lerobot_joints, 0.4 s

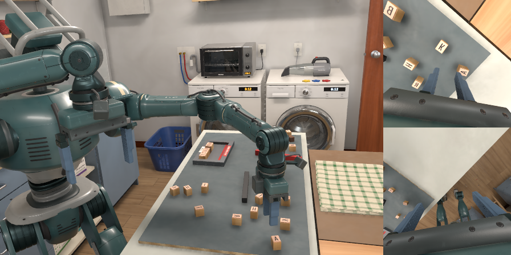R joints 126 13 -103 71 -56 98 -124, 479 -44 1174, 0 0 -100, 0 -100 0, 110. L joints 92 40 -97 59 95 -87 76, 588 337 932, -1 0 -100, 84 -54 -1, 36. Torso joints 377. Base. Camera 1075 -293 1456, -74 59 -33, 64 76 -7
{"right_j1.pos": 126.2, "right_j2.pos": 13.0, "right_j3.pos": -103.0, "right_j4.pos": 70.7, "right_j5.pos": -55.6, "right_j6.pos": 98.1, "right_j7.pos": -123.9, "right_grip.pos": 100, "left_j1.pos": 92.5, "left_j2.pos": 40.0, "left_j3.pos": -97.5, "left_j4.pos": 58.7, "left_j5.pos": 95.0, "left_j6.pos": -86.6, "left_j7.pos": 75.7, "left_grip.pos": 33, "t1.pos": 376.5, "forward.pos": 0.0, "left.pos": 0.0, "turn_left.pos": 0.0}

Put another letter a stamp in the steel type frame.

{"right_j1.pos": 126.2, "right_j2.pos": 13.0, "right_j3.pos": -102.9, "right_j4.pos": 70.7, "right_j5.pos": -55.6, "right_j6.pos": 98.1, "right_j7.pos": -123.9, "right_grip.pos": 100, "left_j1.pos": 90.8, "left_j2.pos": 29.6, "left_j3.pos": -96.1, "left_j4.pos": 42.6, "left_j5.pos": 94.5, "left_j6.pos": -86.9, "left_j7.pos": 65.5, "left_grip.pos": 33, "t1.pos": 376.5, "forward.pos": -0.2, "left.pos": 0.1, "turn_left.pos": 0.0}
